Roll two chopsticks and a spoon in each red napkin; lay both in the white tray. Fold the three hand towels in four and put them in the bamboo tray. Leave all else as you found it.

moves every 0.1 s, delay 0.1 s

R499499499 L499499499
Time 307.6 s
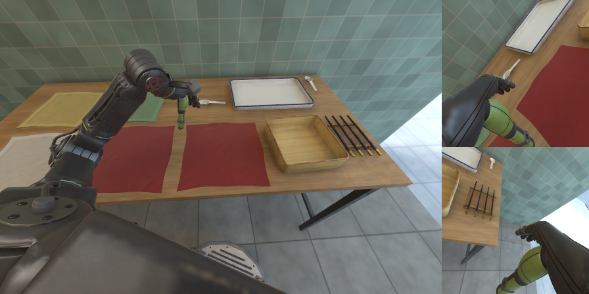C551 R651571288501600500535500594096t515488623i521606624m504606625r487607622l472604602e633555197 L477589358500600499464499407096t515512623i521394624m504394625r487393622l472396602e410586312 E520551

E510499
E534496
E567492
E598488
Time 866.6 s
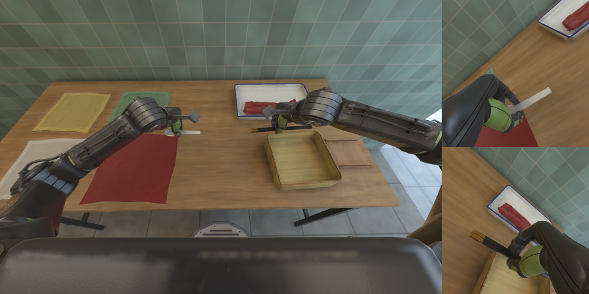C557 R554612340500600500498500600010t514534625i523559625m507560625r490543556l478541551e623564281 L467616342501600500500500400003t514466623i516440625m507455563r490457556l478458551e401593283 E500557

hold
hold
B500501500
Lt503489496 B500502500
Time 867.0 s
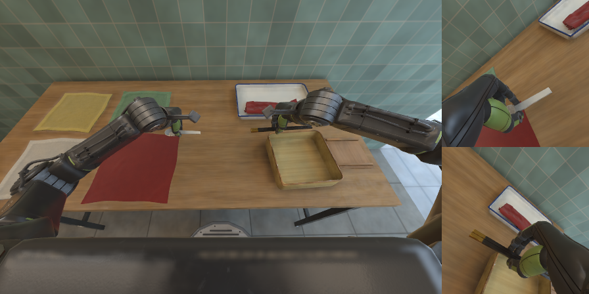C557 R554612340500600500499500600010t514534625i523559625m507560625r490543556l478541551e623564281 L467616342501600500500500400003t514466623i516440625m507455563r490457556l478458551e401593283 E500557

B499504500
B498506500
B498507500
B499507500
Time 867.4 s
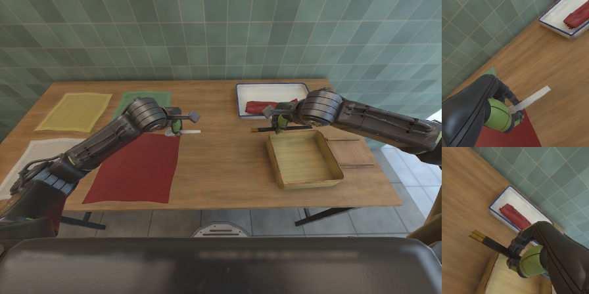C557 R554612340500600500498500600010t514534625i523559625m507560625r490543556l478541551e622564280 L466616342500600500500500400003t516466623i516440625m507455563r490457556l478458551e400593283 E500557

B498508501
Lt500489497 B498509501
B498509500
B498509500
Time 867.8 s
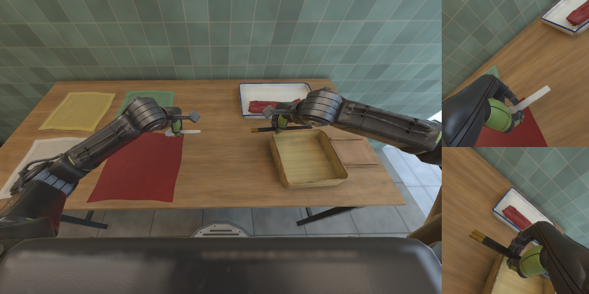C557 R554612340500600500499500600010t514534625i523559625m507560625r490543556l478541551e622564281 L466616342500600500500500400003t516466623i516440625m507455563r490457556l478458551e401593283 E500557

B498510500
B498510500
B497510500
B497510501
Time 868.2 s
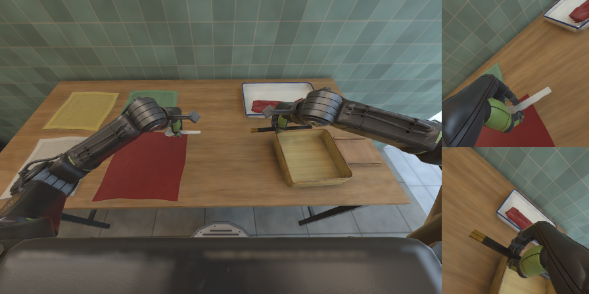C557 R554612340500600500498500600010t514534625i523559625m507560625r490543556l478541551e623564281 L466616342500600500500500400003t515466623i516440625m507455563r490457556l478458551e401593283 E500557

B498510500
B498509500
B498508500
B499507500
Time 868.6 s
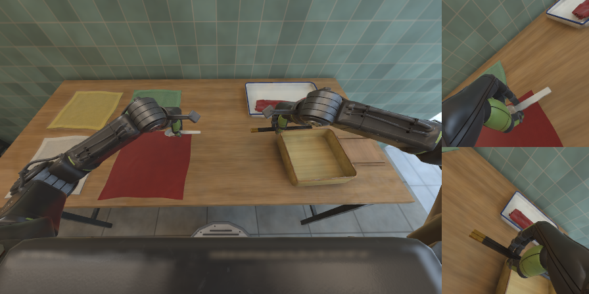C557 R554612340500600500499500600010t514534625i523559625m507560625r490543556l478541551e623564281 L467616342501600500500500400003t515466623i516440625m507455563r490457556l478458551e401593283 E500557

B499506500
B499505500
Rt503515495 B499503500
B499502500
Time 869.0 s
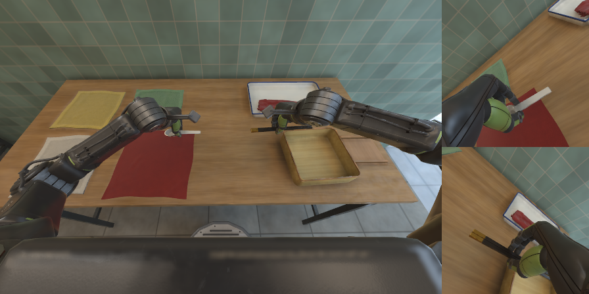C557 R554612340500600500499500600010t514534625i523559625m507560625r490543556l478541551e623564281 L466616342501600500500500400003t515466623i516440625m507455563r490457556l478458551e401593283 E500557

Rt502515495
hold
B500501500
B500503500
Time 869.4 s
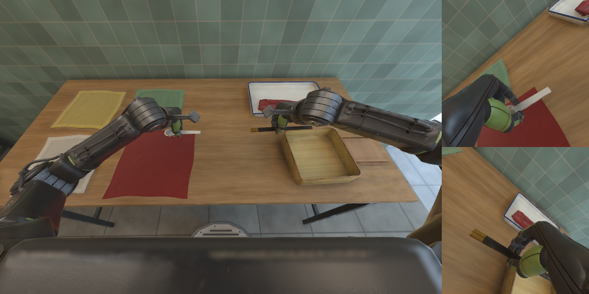C557 R554612340500600500498500600010t515534625i523559625m507560625r490543556l478541551e623564281 L466616342501600500500500400003t515466623i516440625m507455563r490457556l478458551e401593283 E500557

B499505500
B499505501
B498506501
B498507500
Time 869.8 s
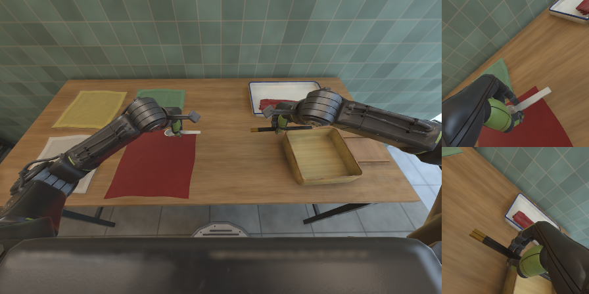C557 R554612340500600500498500600010t515534625i523559625m507560625r490543556l478541551e622564280 L467616342501600500500500400003t515466623i516440625m507455563r490457556l478458551e400593283 E500557

B498508500
B498509500
B498510500
B498510500
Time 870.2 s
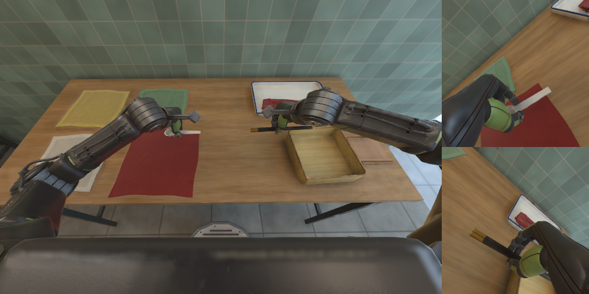C557 R554612340500600500499500600010t515534625i523559625m507560625r490543556l478541551e622564281 L466616342500600500500500400003t515466623i516440625m507455563r490457556l478458551e400593283 E500557

B498510500
B498510500
B498510500
B497509501
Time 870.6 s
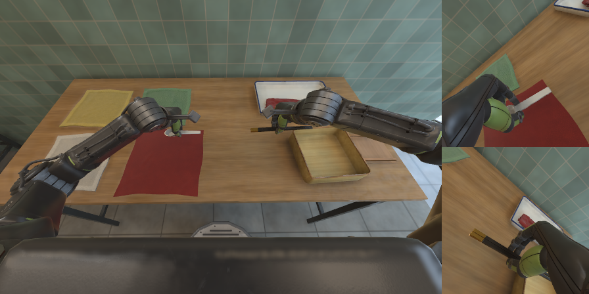C557 R554612340500600500499500600010t515534625i523559625m507560625r490543556l478541551e622564281 L466616342501600500500500400003t515466623i516440625m507455563r490457556l478458551e400593283 E500557

B497509501
B498509500
B499508500
B499506500
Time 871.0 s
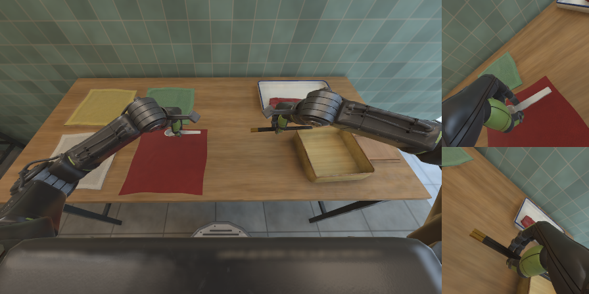C557 R554612340500600500498500600010t515534625i523559625m507560625r490543556l478541551e623564281 L466616342500600500500500400003t515466623i516440625m507455563r490457556l478458551e401593283 E500557

B499505500
B499505500
B499504500
Rt501515495
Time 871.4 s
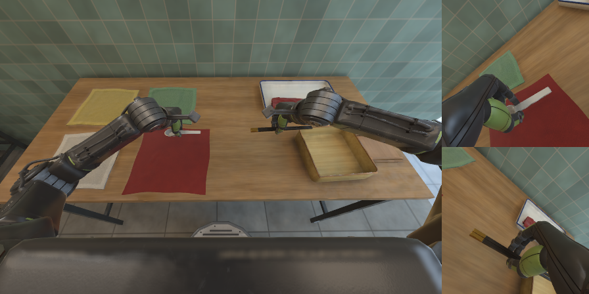C557 R554612340500600500498500600010t515534625i523559625m507560625r490543556l478541551e622564281 L466616342500600500500500400003t515466623i516440625m507455563r490457556l478458551e401593283 E500557

hold
B500501500
B499502500
B499503500
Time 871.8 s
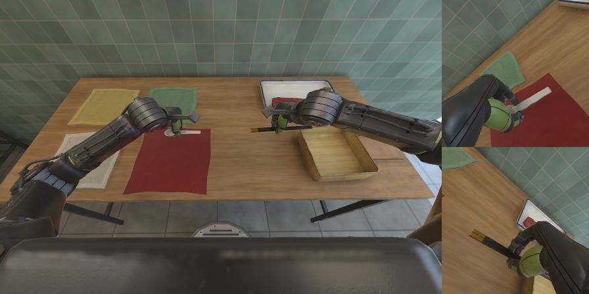C557 R554612340500600500499500600010t514534625i523559625m507560625r490543556l478541551e622564281 L466616342500600500500500400003t515466623i516440625m507455563r490457556l478458551e401593283 E500557

B499504500
B499506500
B498507501
Rt502515495i499492497 B498508501
